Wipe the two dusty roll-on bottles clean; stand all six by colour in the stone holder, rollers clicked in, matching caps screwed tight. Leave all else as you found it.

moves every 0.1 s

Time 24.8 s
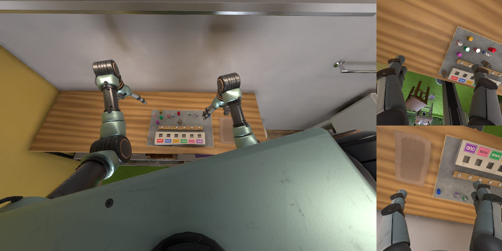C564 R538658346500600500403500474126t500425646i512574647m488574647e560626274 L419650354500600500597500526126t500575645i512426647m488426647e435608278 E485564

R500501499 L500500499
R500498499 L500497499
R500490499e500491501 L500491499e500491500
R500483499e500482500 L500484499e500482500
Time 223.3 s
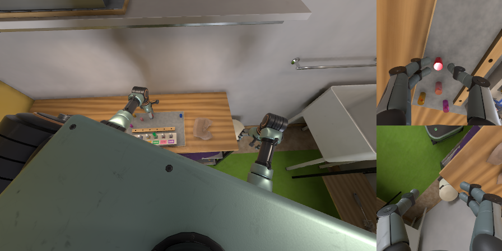C564 R584675310500600500424500565080t500451646i512548646m488548646e555626236 L432703370500600500532500405032t500525645i512476647m488476647e423617296 E522564

L499508499
L500503499
hold
hold
Lt500497500i500505500m500504500
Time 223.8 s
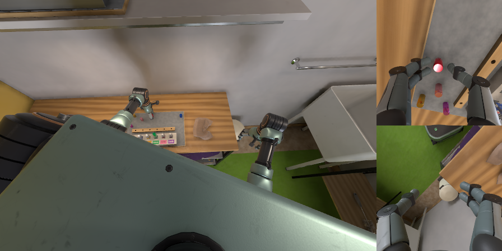C564 R584675310500600500424500565080t500451646i512548646m488548646e555626236 L432705370500600500532500405032t500525645i512476647m488476647e424617297 E522564

Lt500496500m500505500
Li500505500
Lt500496500i500505500m500505500
Lt500496500i500505500m500505500
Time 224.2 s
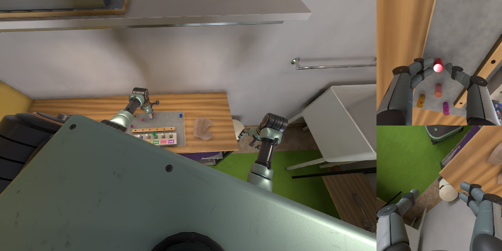C564 R584675310500600500424500565080t500451646i512548646m488548646e555626236 L432705370500600500532500405023t500521645i512481647m488481647e424617296 E522564

Lt500496500i500505500m500505500
Lt500496500i500505500m500505500
Lt500496501i500505500m500505500
Lt500496501i500505500m500505500
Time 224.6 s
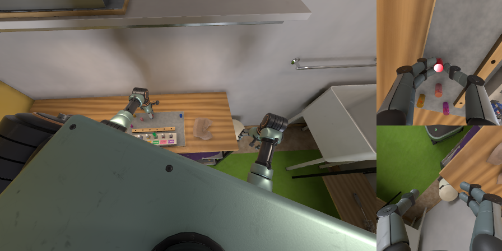C564 R584675310500600500424500565080t500451646i512548646m488548646e555626236 L432705370500600500532500405012t500516646i512487647m488486647e424617296 E522564

Lt500501500i500506500m500502500
Lt500497499i500503499m500502499
Lt500493497i500505498m500505498
Lt500489495i500506496m500506497
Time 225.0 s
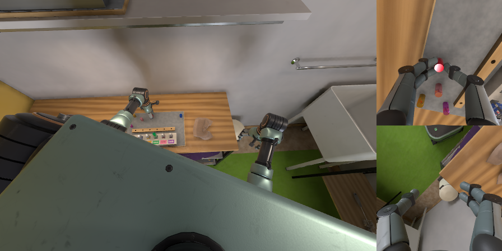C564 R584675310500600500424500565080t500451646i512548646m488548646e555626236 L432705370500600500532500405011t500516646i512489647m488488647e424617296 E522564

Lt500491496i500505497m500505498
Li500506498m500506498
Lt500492498i500507498
Lm500507498
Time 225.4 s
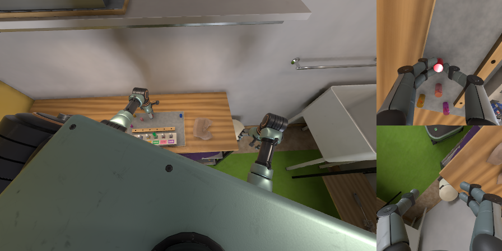C564 R584675310500600500424500565080t500451646i512548646m488548646e555626236 L432705370500600500532500405010t500515645i512488647m488488647e424617296 E522564

hold
Lt500492497i500507497
L500498499t500491496
L500488500i500508497m500507497
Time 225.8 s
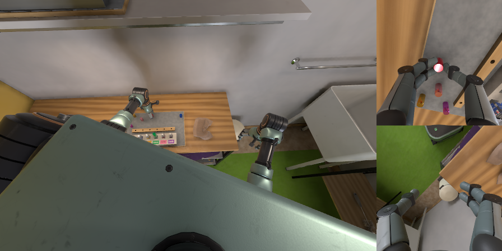C564 R584675310500600500424500565080t500451646i512548646m488548646e555626236 L432704370500600500532500405009t500515645i512489647m488488647e424617296 E522564

L499475499
L499464499m500508497
L500457498500499500500t500490496
L497457494499492500500t500489496i500509497m500509497
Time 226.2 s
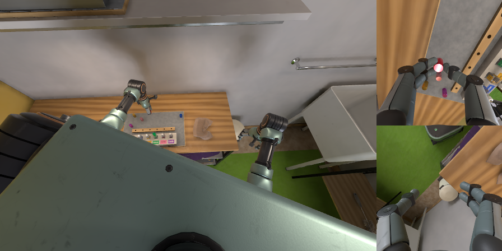C564 R584675310500600500424500565080t500451646i512548646m488548646e555626236 L432688370500600501534501406009t500515645i512489647m488488647e417616293 E522564

L493462486499483500500
L487477476499470500500i500509496
L481491466499457500500
L479500462499452500500
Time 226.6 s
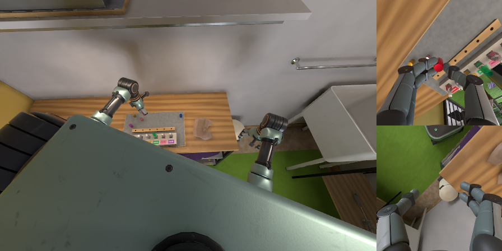C564 R584675310500600500424500565080t500451646i512548646m488548646e555626236 L426679361500600500568500427009t500515645i512489647m488488647e403612285 E522564

L479501462499451500500
L480501463499451500500
L480501463499451500500
L480501463499452501500
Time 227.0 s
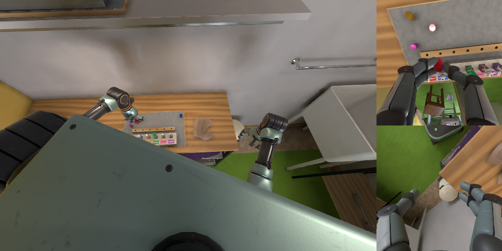C564 R584675310500600500424500565080t500451646i512548646m488548646e555626236 L418680345500600499599500489009t500515645i512489647m488488647e386601276 E522564

L480501464499453501500
L481501465499453501500
L484504469499460501500
L487511474499470501500
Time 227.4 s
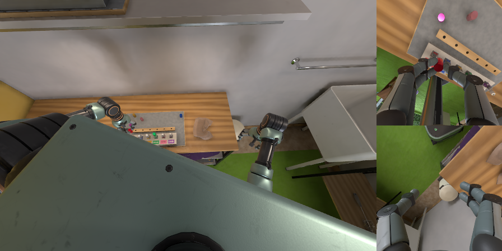C564 R584675310500600500424500565080t500451646i512548646m488548646e555626236 L409681329499600497583502556009t500515645i512489647m488488647e374582274 E522564

L491516483500480500500
L495518492500487500500
L499514498500494500500
hold
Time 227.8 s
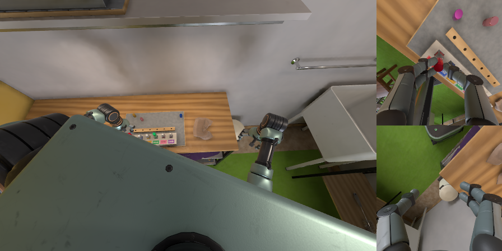C564 R584675310500600500424500565080t500451646i512548646m488548646e555626236 L407687326500600497572502569009t500515645i512489647m488488647e375585270 E522564

hold
hold
L500506500t500484493i500513495m500513495
L500511499500504500500t500480490i500516493m500516493
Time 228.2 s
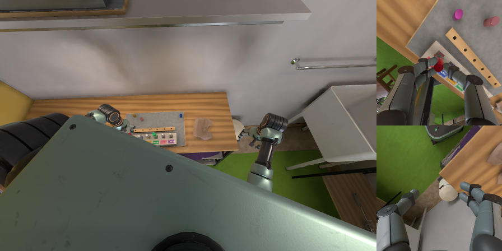C564 R584675310500600500424500565080t500451646i512548646m488548646e555626236 L407688326500600497573502569009t500514645i512489647m488488647e375587269 E522564

L500509498500523500500t500479490
L501504499501545499500i500517493m500516493
L500502499501555498500
L500502498501558498500
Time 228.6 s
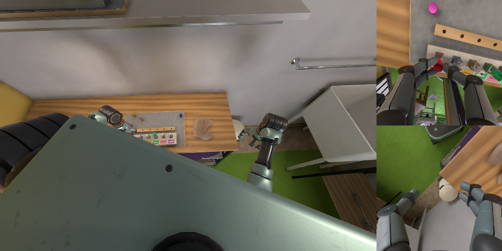C564 R584675310500600500424500565080t500451646i512548646m488548646e555626236 L407689326500600498599500512008t500514645i512489647m488489646e377590268 E522564

L500502498501559499500
L500502498501560499500
L499502498501560499500
L499502499501558499500
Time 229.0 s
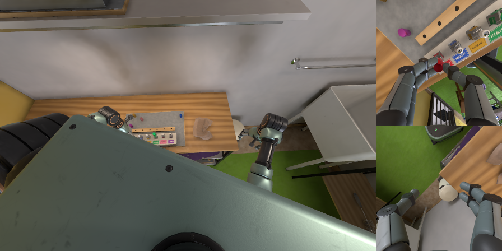C564 R584675310500600500424500565080t500451646i512548646m488548646e555626236 L407690326500600499574500433008t500514645i512489647m488489646e376589267 E522564

L499502499501558500500
L499502499500559500500
L499502499500558500500
L499502499500559500500
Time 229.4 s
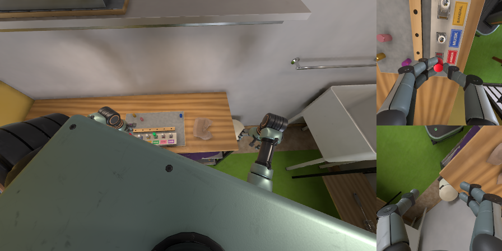C564 R584675310500600500424500565080t500451646i512548646m488548646e555626236 L407690326500600500509500400008t500514645i512489647m488489646e376588267 E522564

L499502499500559500500
L499502499500559500500
L499502499500559500500
L499503499500559500500
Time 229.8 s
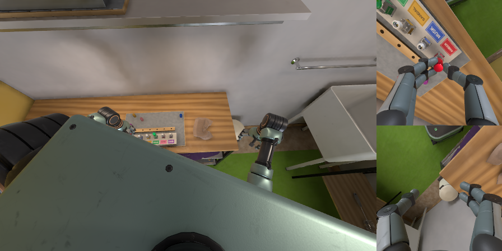C564 R584675310500600500424500565080t500451646i512548646m488548646e555626236 L407690326500600500424500436008t500514645i512489647m488489646e376588267 E522564

L500502500500559500500
L500502500500559501500
L500503500500560501500
L500502500500559500500
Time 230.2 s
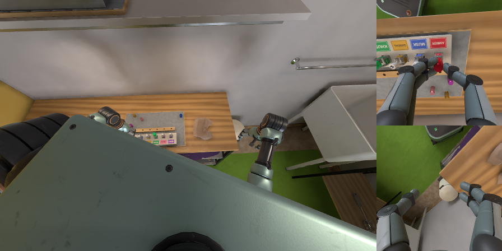C564 R584675310500600500424500565080t500451646i512548646m488548646e555626236 L407690326500600500401500516008t500514645i512489647m488489646e376588267 E522564

L499502500500558500500
L499503500500558500500
L500502499500559500500
L501502499500559500500
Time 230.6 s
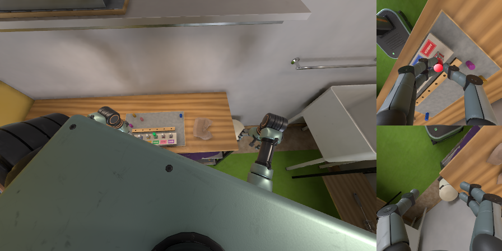C564 R584675310500600500424500565080t500451646i512548646m488548646e555626236 L407690326500600500448500585007t500514645i512489647m488489646e376588267 E522564

L501503499500558500500
L500503500501558500500
L500502499501557500500
L500502499500541500500
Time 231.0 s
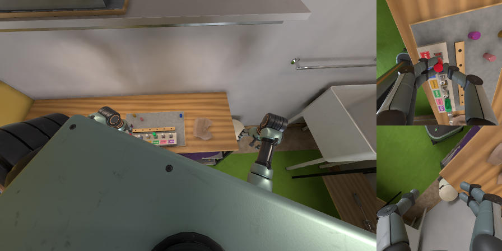C564 R584675310500600500424500565080t500451646i512548646m488548646e555626236 L407690326500600500526500597007t500514645i512489647m488490646e376589267 E522564

L500503499500519500500
hold
hold
Lt500482491i500516493m500513494
L499502500500499500500t500492497i500507498m500506498
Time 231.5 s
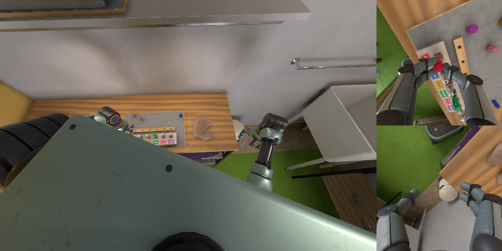C564 R584675310500600500424500565080t500451646i512548646m488548646e555626236 L407690326500600500535500594007t500514645i512489647m488490646e376589267 E522564

Lt500501500i500499500m500499500
L500502499500495500500t500502500i500498500m500498500
L500502499500475500500t500502500i500497500m500497500
L499502499500453500500t500503500i500496500m500497500
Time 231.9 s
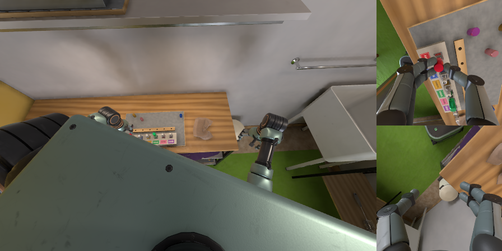C564 R584675310500600500424500565080t500451646i512548646m488548646e555626236 L407690326500600500528500596012t500516645i512487647m488488646e376589267 E522564

L499501500500444500500t500507500i500491500m500491500
L500501500500442500500t500507500
L500500499500442500500t500504500m500494500
L500500499500442500500t500501500i500498500
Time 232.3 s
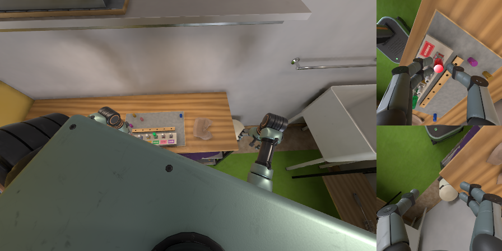C564 R584675310500600500424500565080t500451646i512548646m488548646e555626236 L407690326500600500440500580027t500523645i512479647m488480646e376589267 E522564

L500500499500442500500t500499500
L500501499500442500500
L500501499500442500500
L500501499500442500500
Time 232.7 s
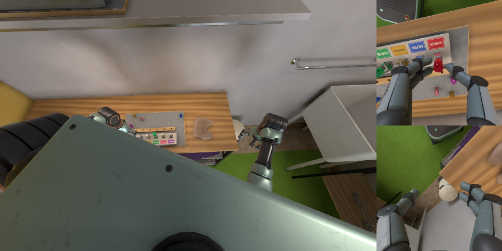C564 R584675310500600500424500565080t500451646i512548646m488548646e555626236 L407690326500600500402500518027t500523645i512479647m488479647e376588267 E522564

L501500498500442500500
L501500498500442500500
L500501499500443500500
L500501499500441500500
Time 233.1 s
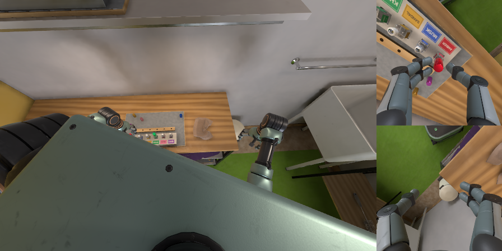C564 R584675310500600500424500565080t500451646i512548646m488548646e555626236 L407690326500600500429500430027t500522645i512479647m488479647e376588267 E522564

L501500499500442500500
L501500499500442500500
L501501499500442500500
L501501499500442500500
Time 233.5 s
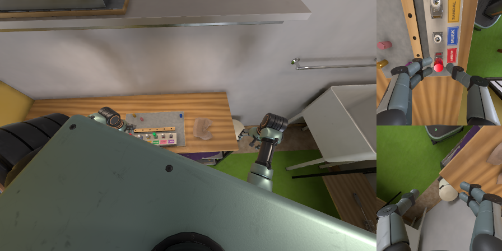C564 R584675310500600500424500565080t500451646i512548646m488548646e555626236 L407690326500600500507500400027t500522645i512479647m488479647e376588267 E522564

L501500500500442500500
L501500500500441500500
L500501500500443500500
L500501500500443500500
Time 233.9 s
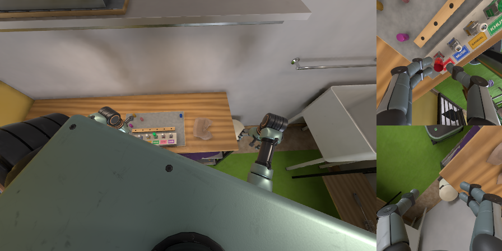C564 R584675310500600500424500565080t500451646i512548646m488548646e555626236 L407690326500600499580500439027t500522645i512479647m488479647e376589267 E522564

L501500500501442500500
L501500500501442500500
L500501500500442500500
L500501500500442500500
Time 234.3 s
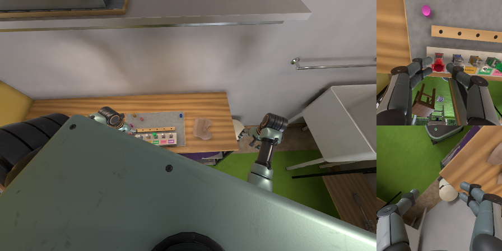C564 R584675310500600500424500565080t500451646i512548646m488548646e555626236 L407690326500600500598500519027t500522645i512479647m488479647e376589267 E522564

L500500499500443500500
L500500499500462500500
L500501499500483500500
hold
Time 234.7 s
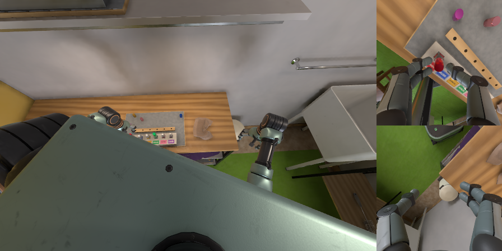C564 R584675310500600500424500565080t500451646i512548646m488548646e555626236 L407690326500600500573500569027t500522645i512479647m488479647e376588267 E522564

hold
Lt500498500i500503500m500502500
L500500500500501500500t500495500i500506500m500505500
hold
L500501500500505500500t500495500i500506500m500505500
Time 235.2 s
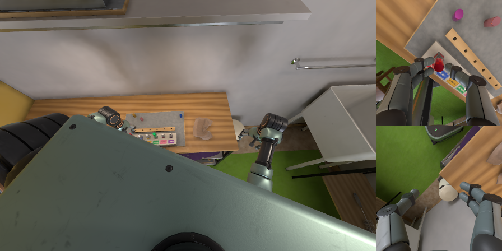C564 R584675310500600500424500565080t500451646i512548646m488548646e555626236 L407690326500600500573500569019t500519645i512483647m488482647e376588267 E522564

L501501499500525500500t500495500i500506500m500505500
L501501499500546500500t500495500i500506500m500505500
L501501499500557500500t500495500i500506500m500505500
L500501499500559500500t500497498i500504498m500502499
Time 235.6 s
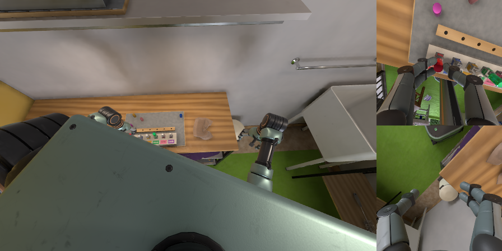C564 R584675310500600500424500565080t500451646i512548646m488548646e555626236 L407690326500600500598500519011t500515646i512488648m488486647e376589267 E522564

L500501498500558500500t500489495i500509496m500508497
L500501498500557500500t500481491i500514493m500513494
L500501499500559500500t500479489i500516492m500515493
L500501499500558500500t500480490i500515493m500516493
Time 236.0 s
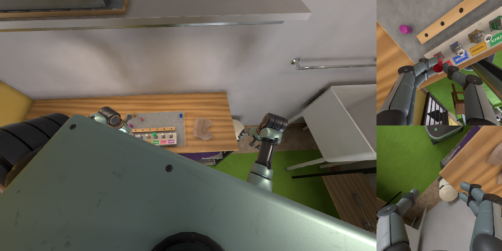C564 R584675310500600500424500565080t500451646i512548646m488548646e555626236 L407690326500600500579500439007t500513645i512490646m488487646e376589267 E522564

L500501499500558500500m500517493
L500501499500557500500i500514494
L500501499500558499500
L500501499500559499500
